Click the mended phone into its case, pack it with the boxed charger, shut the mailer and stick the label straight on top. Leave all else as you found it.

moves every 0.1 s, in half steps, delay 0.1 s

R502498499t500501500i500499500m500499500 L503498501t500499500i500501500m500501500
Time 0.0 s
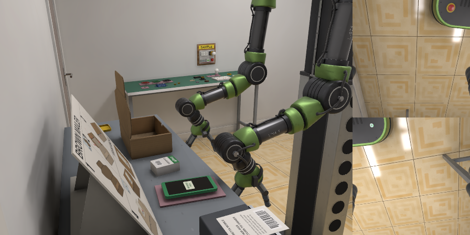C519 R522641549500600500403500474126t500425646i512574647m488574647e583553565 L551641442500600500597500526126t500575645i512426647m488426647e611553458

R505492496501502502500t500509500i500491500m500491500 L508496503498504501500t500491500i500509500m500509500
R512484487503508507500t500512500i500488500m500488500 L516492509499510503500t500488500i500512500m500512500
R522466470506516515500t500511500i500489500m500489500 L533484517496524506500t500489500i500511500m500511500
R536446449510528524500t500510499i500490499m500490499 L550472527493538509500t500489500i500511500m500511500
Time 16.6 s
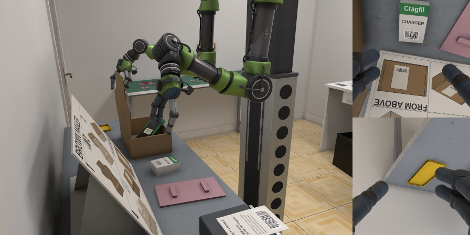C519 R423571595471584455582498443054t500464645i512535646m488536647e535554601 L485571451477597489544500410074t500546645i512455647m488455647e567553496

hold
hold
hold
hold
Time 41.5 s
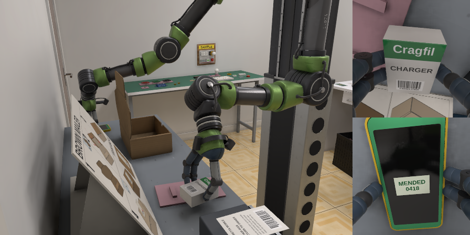C519 R401606544500600499542499409069t500458645i512544646m488544646e489524544 L508595403477597488547501412049t500533645i512467646m488467646e594546455

R517432510501498502500 L477476567500550500500
R543420526501494502500 L473470584500566500500
R572424545500488500500 L467468595499574503500
R597432560500482500500 L462466599501578502500
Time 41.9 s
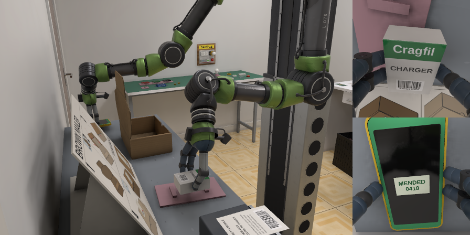C519 R403597546500600500543500410069t500458645i512544646m488544646e495529546 L504592412475597494523500403049t500533645i512467646m488468646e597545456

R608440566500478500500 L461466602501580502500
R620442564500472500500 L458466601500580500500
R629442558500466500500 L458468601500580500500
R639442539502454499500 L457468601501580502500
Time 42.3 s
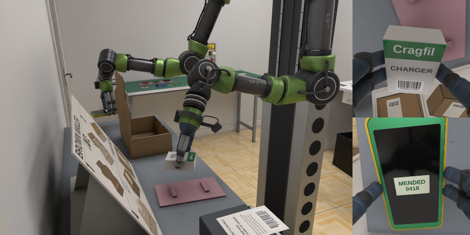C519 R420586557500600499554500416069t500458645i512544646m488544646e516540552 L497586430475597506477500403049t500533645i512467646m488468646e600545456

R645444517502444499500 L458466601501580502500
R643448486502434499500 L458466601501580502500
R635454461500428500500 L460466600503580501500
R627460441500424500500 L461468595503576501500
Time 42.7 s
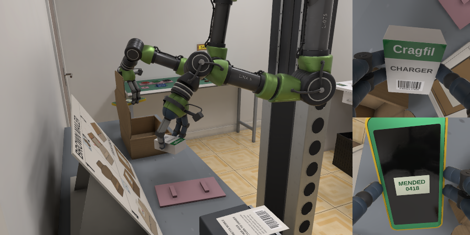C519 R447576560500600500580500440069t500458645i512544646m488544646e547546556 L489580450482597517430500429049t500533645i512467646m488468646e595546455

R621466430500422500500 L463472586502570499500
R612472419499422498500 L470478566501554502500
R600478406499424498500 L480484547501536502500
R572490385499428498500 L491490525501518502500
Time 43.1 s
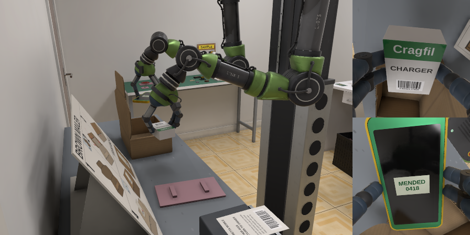C519 R468571548500600501598501482069t500458645i512544646m488544646e567544560 L483576464490597523408500461049t500533645i512467646m488468646e588545455

R541506365499434498500
R503520352497446499500 L501498502502502499500
R477530350497456499500
R463534364497468499500
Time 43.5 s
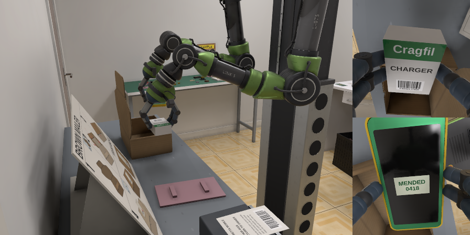C519 R474571529500600501599500516069t500458645i512544646m488544646e566543564 L482575467491597524406499466049t500533645i512467646m488468646e586545455

R461532382498476501500
R470524413498484501500
R481514441498490501500
R492506469
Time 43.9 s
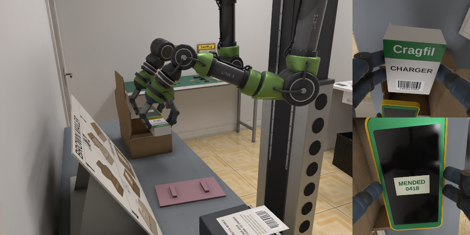C519 R468577508500600502595500532069t500458645i512544646m488544646e554545559 L482575466491597524406500466049t500533645i512467646m488468646e586545455

R497502486
hold
hold
hold
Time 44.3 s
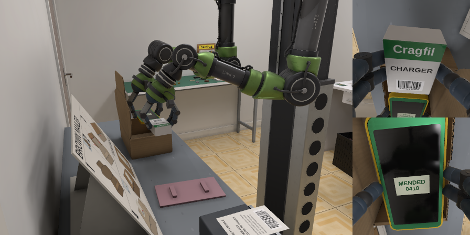C519 R467578504500600501594500534069t500458645i512544646m488544646e551545558 L482575466491597524406500465049t500533645i512467646m488468646e587545455

hold
hold
hold
L504498500
hold
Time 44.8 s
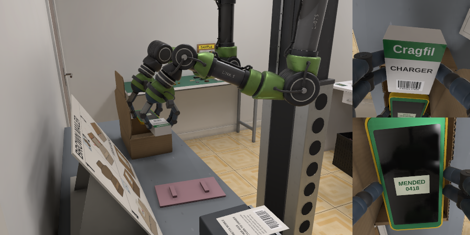C519 R466578504500600501594500534069t500458645i512544646m488544646e551545558 L482575466491597524406500465049t500533645i512467646m488468646e587545455

hold
hold
R499510498
R497524497
R491548495
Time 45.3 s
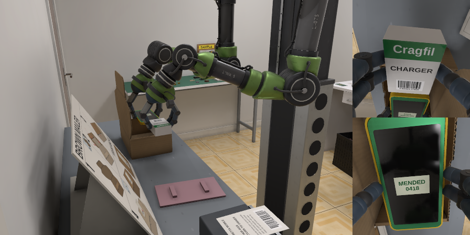C519 R466580504500600501594500534069t500458645i512544646m488544646e551545558 L482575466491597524406500465049t500533645i512467646m488468646e587545455

R487566494498500501500
R488576496
R492574497
R497570499
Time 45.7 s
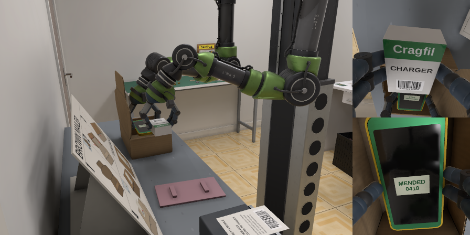C519 R464590503500600500594500534069t500458645i512544646m488544646e551545558 L482575466491597524406500465049t500533645i512467646m488468646e587545455

R502564499
R503552501
R503540501
R503526501
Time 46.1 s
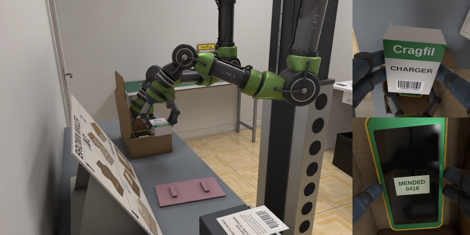C519 R463601503500600500594500534069t500458645i512544646m488544646e552545558 L482575466491597524406500465049t500533645i512467646m488468646e587545455

R502518499t500519497i500483498m500483498
R502510499t500506500i500494500m500494500
Rt500499500i500501500m500501500
Rt500498500i500502500m500502500
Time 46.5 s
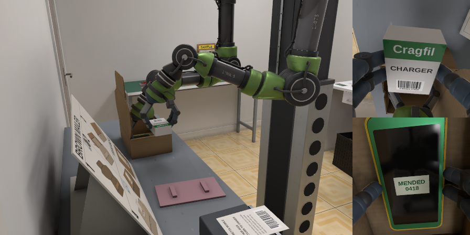C519 R463605503500600500594500534071t500457645i512545646m488545646e552545558 L482575466491597524406500465049t500533645i512467646m488468646e587545455

Rt500498500i500504500m500504500
Rt500497500i500504500m500504500
Rt500494500i500505500m500505500
Ri500503500m500504500
Rt500495500m500503500
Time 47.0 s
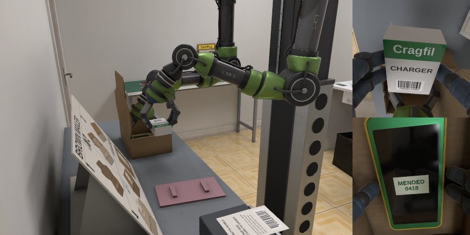C519 R463605503500600500594500534079t500453645i512549646m488549646e552545558 L482575466491597524406500465049t500533645i512467646m488468646e587545455

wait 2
Rt500499500
Ri500499500
Rt500504500i500496500m500496500
Rt500509500i500494500m500493500
Rt500510500i500493500m500492500
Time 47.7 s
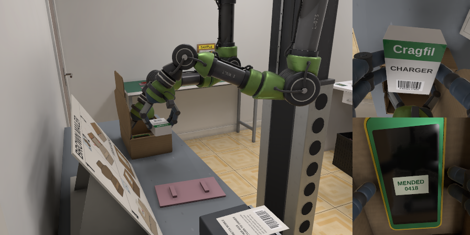C519 R463605503500600500594500534081t500451645i512548646m488549646e552545558 L482575466491597524406500465049t500533645i512467646m488468646e587545455

Rt500498500i500501500m500501500
Ri500503500
Rt500494500i500504500
R503498501t500497500i500502500
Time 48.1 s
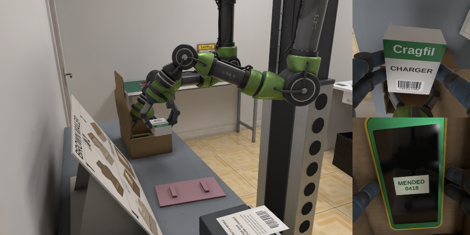C519 R463605503500600500594500534079t500452645i512547646m488548646e552545558 L482575466491597524406500465049t500533645i512467646m488468646e587545455

R503488501t500499500
R503474501t500505500i500495500m500495500
R503454501499500498500t500512500i500487500m500487500
R505436502t500512500 L501500502
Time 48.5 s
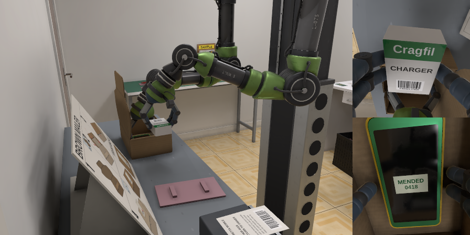C519 R463603503500600500594500534080t500451645i512548646m488548646e552545558 L482575466491597524406500465049t500533645i512467646m488468646e587545455

R509418505t500512500i500488500m500488500 L496500512
R512406513498502501500t500512500i500488500m500488500 L490500528
R509414539490516502500t500512500i500488500m500488500 L477502556
R503430572479532502500t500512500i500488500m500488500 L465504585
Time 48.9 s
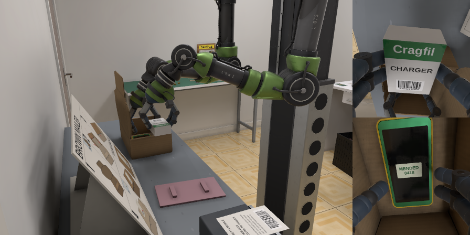C519 R464590504500600499594500534050t500466646i512533646m488533646e552545558 L481575468491597524406500465049t500533645i512467646m488468646e586545455

R489450601470546501500t500502500i500499500m500499500 L454504616
R473462614465554503500t500510497i500493498m500493498 L446506634
R455468615462560502500t500505500i500495500m500495500 L446506634500502500500
R441470610460562503500i500496500m500496500 L451506619
